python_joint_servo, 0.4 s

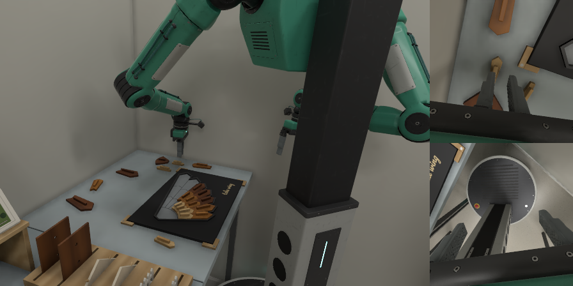R joints -41 3 -18 132 0 -91 9, 178 -132 179, -3 15 -99, 11 -98 -16, 110. L joints 32 31 -65 77 44 -72 -76, 525 211 66, -1 0 -100, -87 50 1, 19. Torso joints 945. Base. Camera -623 543 561, 86 -38 -34, -38 -92 7
right.servo_j([-0.708, 0.058, -0.315, 2.310, -0.004, -1.595, 0.160])
right.gripper.move(0.110)
left.servo_j([0.559, 0.533, -1.138, 1.350, 0.776, -1.248, -1.334])
left.gripper.move(0.019)
torso.move(0.945)
base.move(0.000, 0.000, 0.000)

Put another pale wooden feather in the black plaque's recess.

left.servo_j([0.579, 0.495, -1.150, 1.272, 0.777, -1.219, -1.401])
